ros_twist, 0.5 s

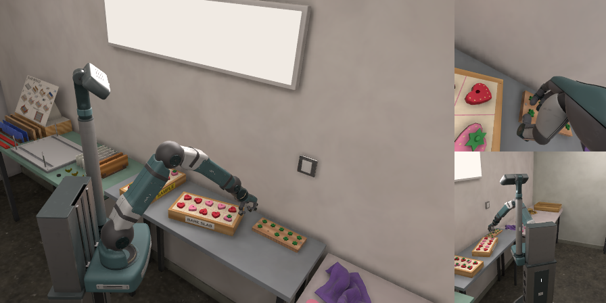R 572 329 87, 0 -1 -100, 85 52 -1, 13, tips 18 27 106, 17 66 108, 6 44 73. Camera 366 -966 1081, 6 89 -46, 100 -4 6

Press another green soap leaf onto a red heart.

twist: {linear: {x: 0.233, y: -0.005, z: -0.099}, angular: {x: -0.13, y: -0.08, z: 0.04}}
gripper: {position: 0.013}
thumb: {thumb_x: 0.000, thumb_y: 0.000, thumb_z: 0.000}
index: {index_x: 0.000, index_y: 0.000, index_z: 0.000}
middle: {middle_x: 0.000, middle_y: 0.000, middle_z: 0.000}
